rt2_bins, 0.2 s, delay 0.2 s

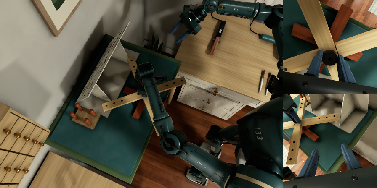R 568 -279 217, 43 61 -67, 82 -57 1, 51. L 576 13 117, 0 2 -100, -29 96 2, 32. Base. Camera 374 374 1117, 19 -32 -93, -87 -49 -2

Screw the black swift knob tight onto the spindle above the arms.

0 128 128 128 128 128 128 138 128 128 128 127 129 43 255 128 128 128
